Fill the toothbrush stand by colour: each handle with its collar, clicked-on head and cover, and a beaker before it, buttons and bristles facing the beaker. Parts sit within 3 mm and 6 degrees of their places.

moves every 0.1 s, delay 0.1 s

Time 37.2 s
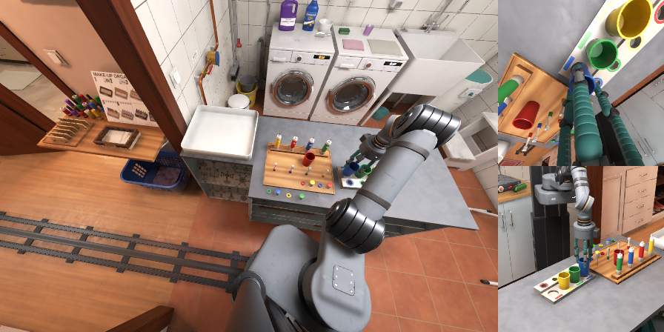C561 R633689356500600500597500475053e606578319

R500505500
R500506500
R500506500
R500506500
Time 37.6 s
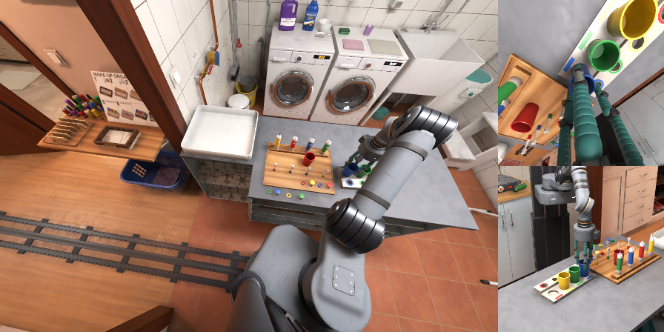C561 R634692356500600500597500475053e606580320

R499504500
R499502500
hold
hold
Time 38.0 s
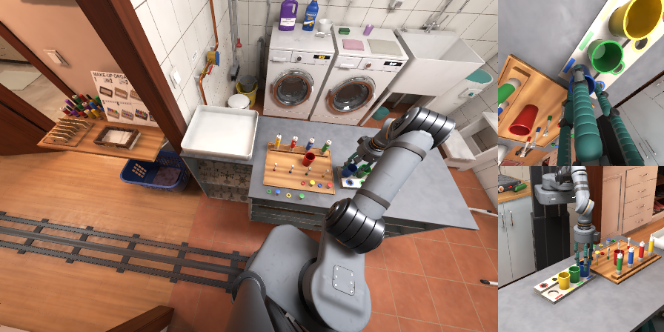C561 R633693356500600500597500475053e606580320

R500500500500500500510
R500500500500500500508
hold
hold
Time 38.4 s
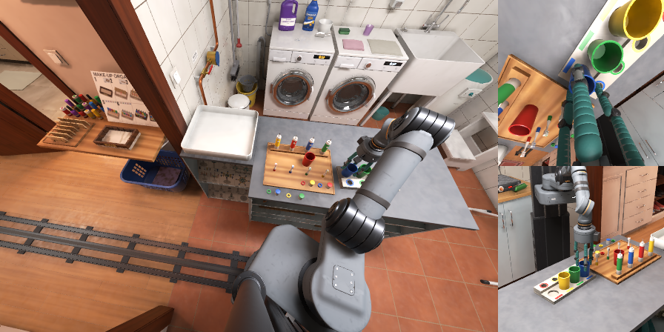C561 R633693356500600500597500475061e606580320

hold
hold
R500491500
R500481500
R497475500
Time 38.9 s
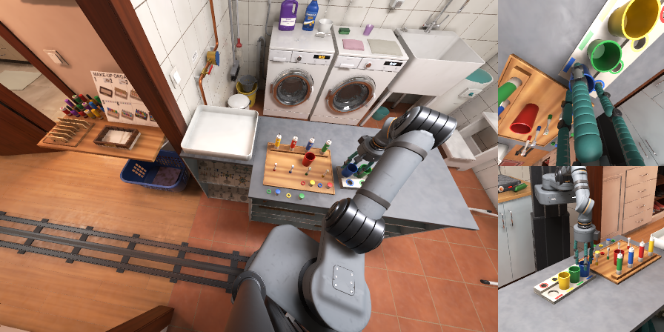C561 R633691356500600500597500475061e606579320

R492475502500501500500
R478478508500505500500
R462482513499509500503
R450490517499515500500
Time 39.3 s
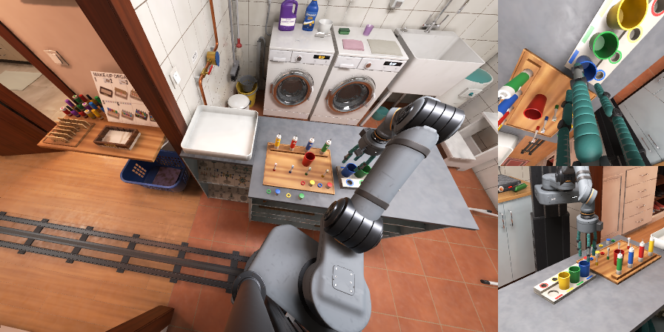C561 R627681359500600501595500470061e601572318

R445497519500519500503
R445503519500520500500
R447506519500520501500
R451507518500518501500
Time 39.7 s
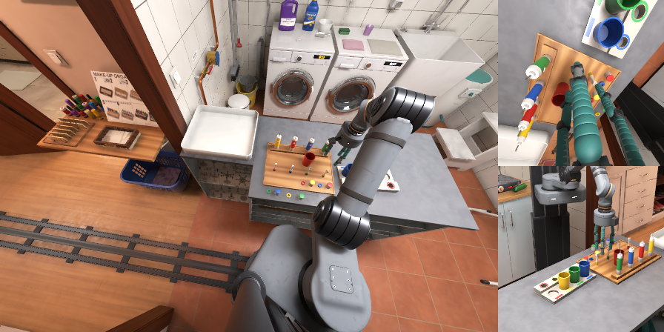C561 R604680366501600500584499445065e585569323

R457507515500514500500
R464507512500509500500
R472505509500505500500
R481503507
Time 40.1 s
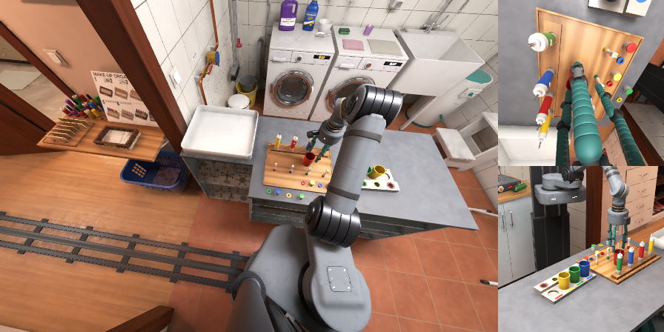C561 R585683373501600500572499430065e571571329

R487502505
hold
hold
R500500500
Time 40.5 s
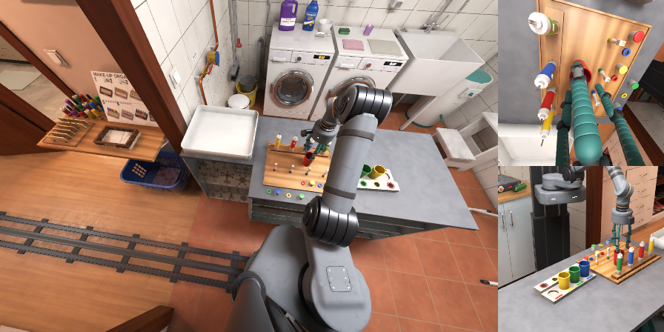C561 R581683374501600500572499430065e568572330

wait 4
R501512500
R501523500
R501525500e500517508
R501518501
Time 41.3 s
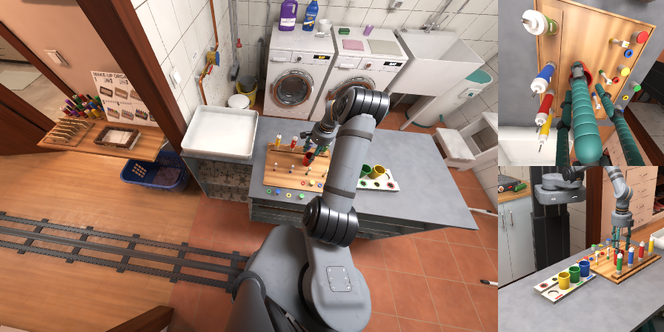C561 R581690374500600499572499430065e569576332

R500509500
R500503500
hold
R500500500500500500484
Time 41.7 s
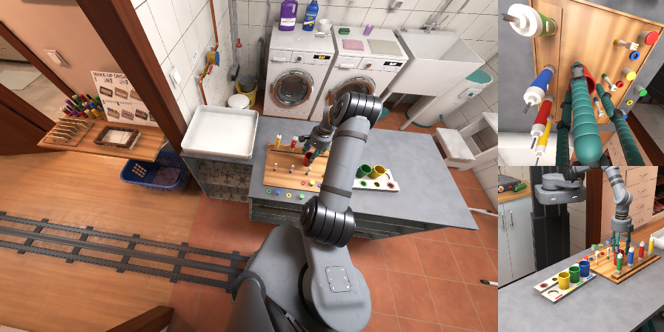C561 R582693374500600500572499430065e569578333

hold
hold
hold
hold
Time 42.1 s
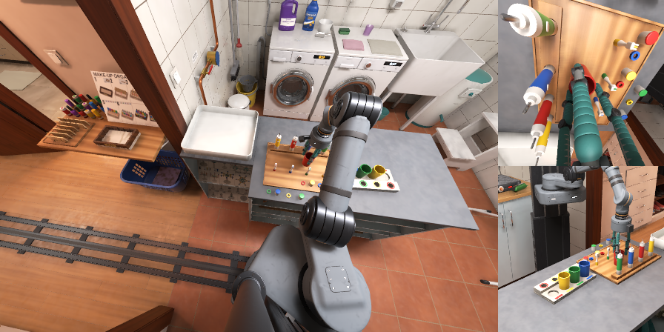C561 R581693374500600500572500430054e569578333

hold
hold
hold
R503491499
R509481498
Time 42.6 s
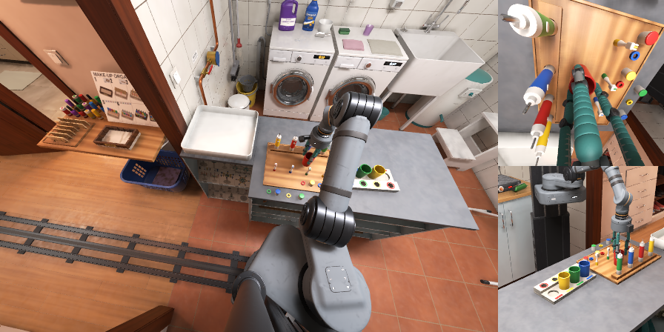C561 R582692374501600500572499430053e569577332

R523473495
R538470492
R549470490501500500500
R554471488501500499500
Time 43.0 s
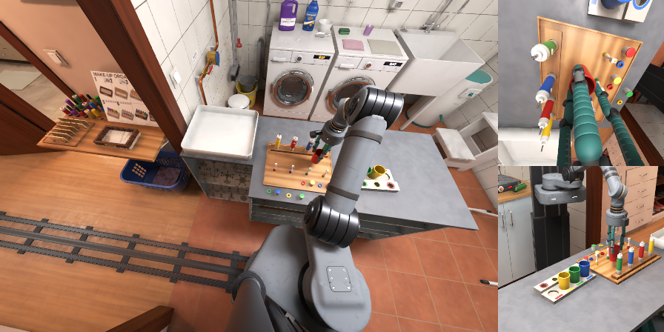C561 R594681371501600500572500430053e574572328

R557472487501500498500
R558474487501500498500
R559478486501500498500
R560480486502500498500
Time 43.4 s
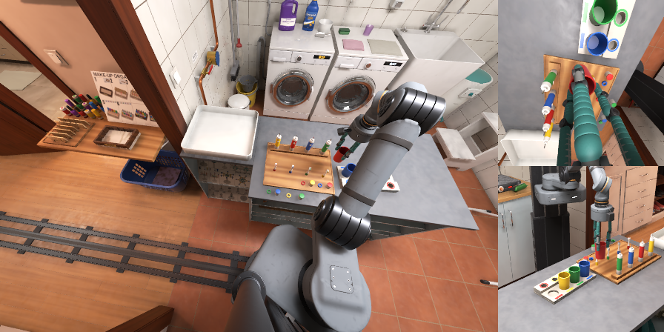C561 R618670366503600502572500430053e588567320

R561482486502500498500
R561484486502501498500
R562488486502501498500
R563491486502500497500
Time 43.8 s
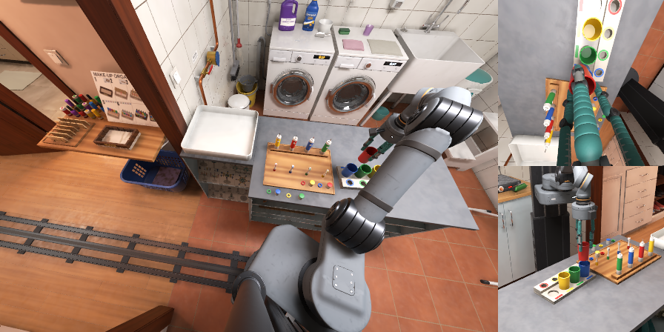C561 R645662360505600505571500430053e603569314

R564496486
R563501486502500498500
R558510488502500498500
R550518490502500498500
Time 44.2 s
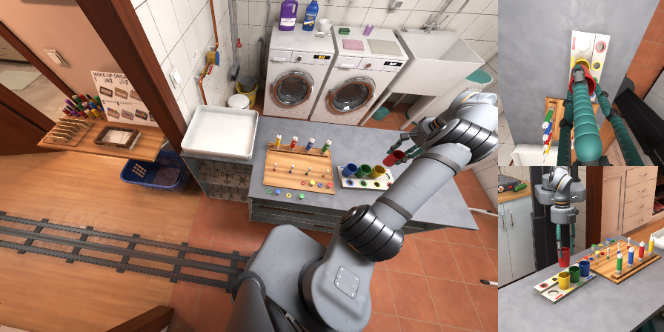C561 R671661354507600507571499430053e621579309

R535527494
R520533497
R509533501
R503530502
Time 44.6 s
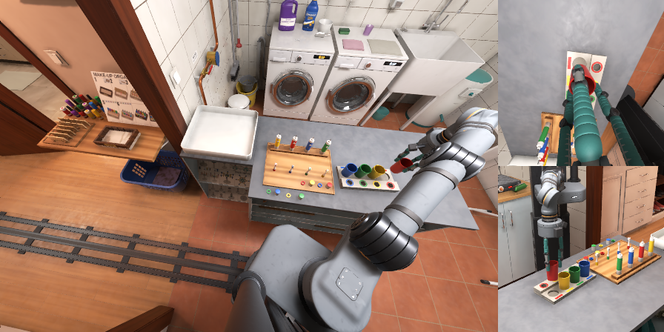C561 R684675351508599508571499430053e634599306

R500528502
R500527501
R500522501
R500516501
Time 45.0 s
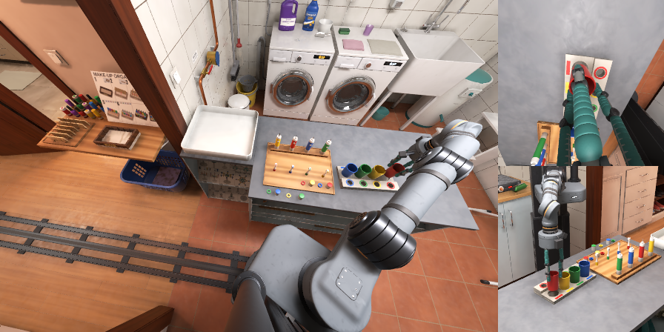C561 R684687351509599508571499430053e634604307

R500508501
hold
hold
hold
hold
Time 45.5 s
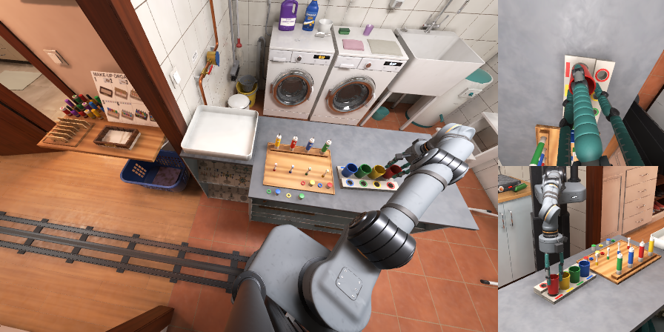C561 R684689352509599508571499430053e634606307

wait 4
R500500499
R500501499499500500500
R500504499
R500507500
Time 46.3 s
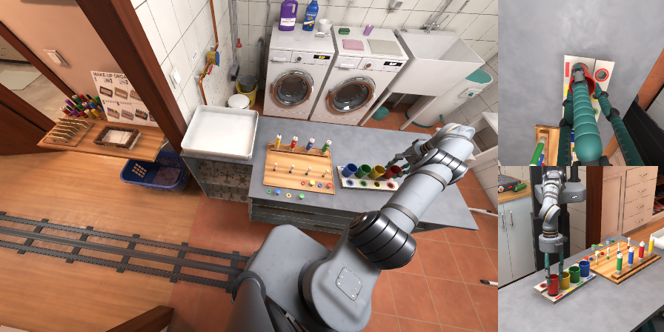C561 R684689351509599507571499430053e634606307

R500507500
R500507500
R500506500
R501504500
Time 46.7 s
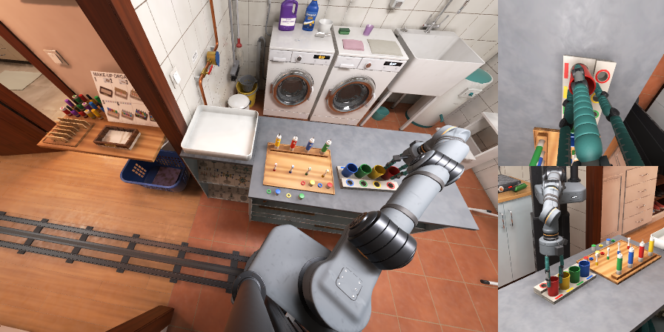C561 R684692351509599507571499430053e634608308

hold
R500501500
hold
hold
R500500500500500500514
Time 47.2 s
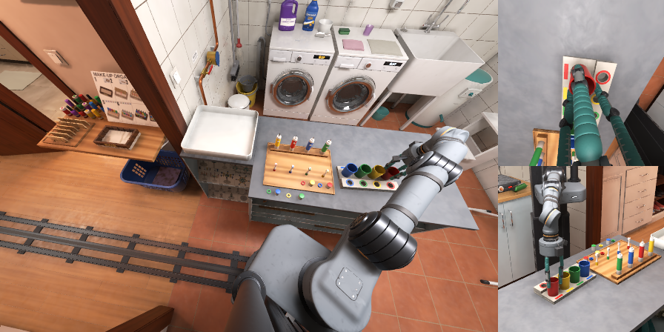C561 R684693351509599507571498430053e634609308

hold
hold
R500500500
hold
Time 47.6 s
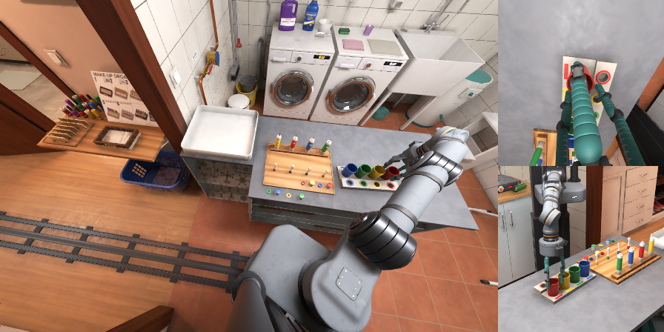C561 R684693351509599507571498430067e634609307

hold
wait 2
R500490500
R499479500
R495473502
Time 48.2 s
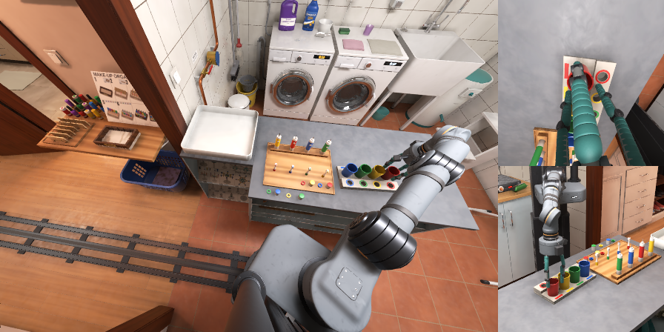C561 R684690351509599507571499430067e634608307

R489472505500499500497
R475472512499494500500
R460473519498487500488
R449475525496479500500
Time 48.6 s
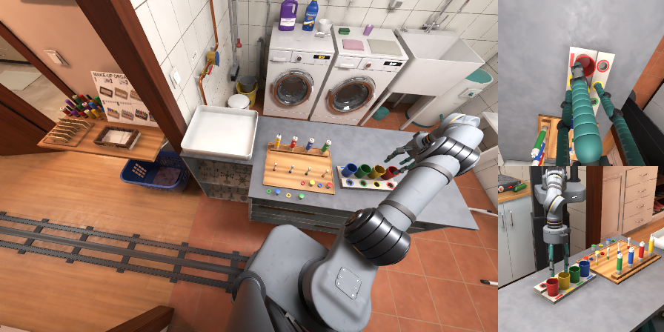C561 R677678355509599508576498435063e629595309

R446479526495473501485
R445484527495470501500
R445487527496469501485
R443489528496469502500
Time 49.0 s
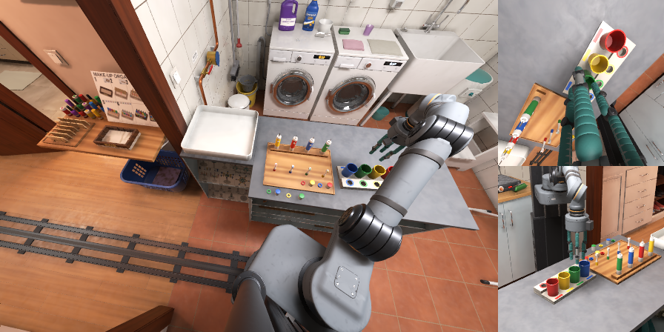C561 R654670366506600505595495470044e616583316

R443490528496469502493
R444493529497469502500
R445495528497471502500
R449497525498476502500
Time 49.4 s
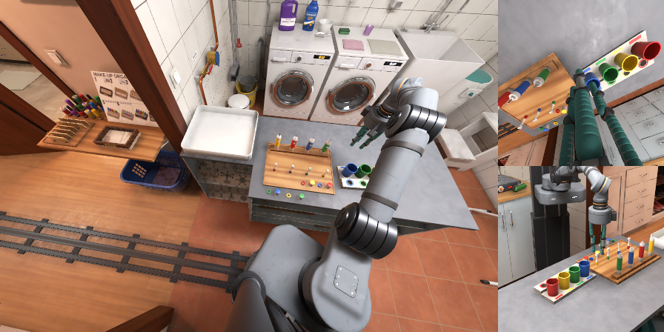C561 R630666378503600502599497516035e603580324

R454499523499482502500
R463500519499490502500
R470501516499496501500
R480502511
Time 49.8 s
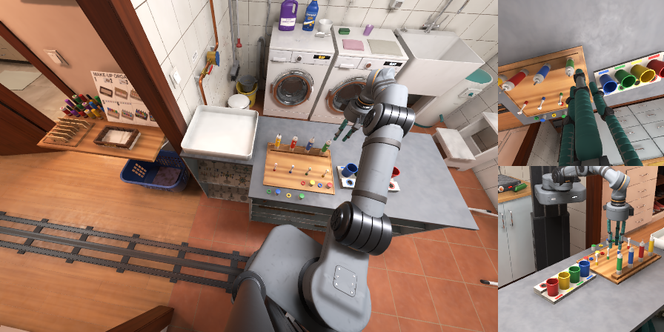C561 R611665387500600500593500538035e593585331

R487502507
R494501503
hold
hold
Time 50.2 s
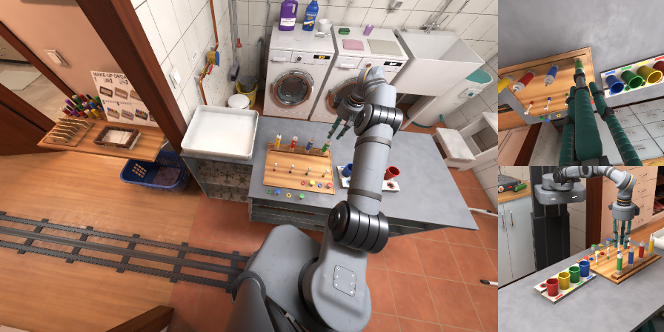C561 R606666390500600500593500538035e589587333

hold
hold
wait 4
R500510501
R501521501
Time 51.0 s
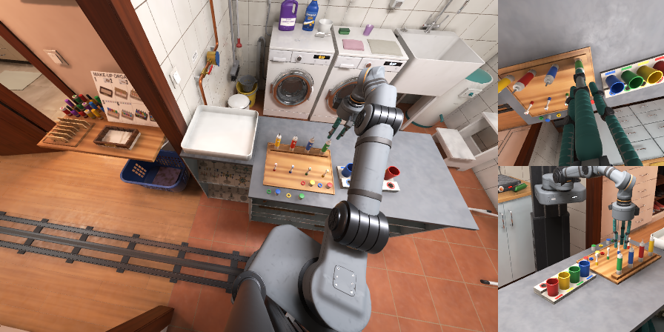C561 R606666390500600500593500538035e589587333

R501529501
R501531501
R500531500
R500529500
